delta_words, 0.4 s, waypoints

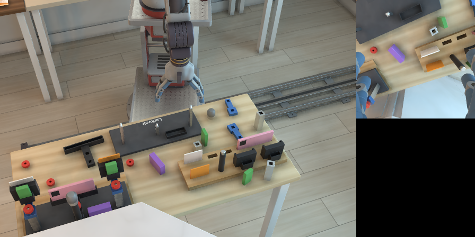R 4 1004 1021, 0 100 0, 100 0 -2, 126, tips 18 -74 147, 18 74 147, -18 74 147, -18 -74 147. Base. Camera 1311, 0 74 67, 100 0 0

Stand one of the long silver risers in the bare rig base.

R right 0r500500500 B518451590
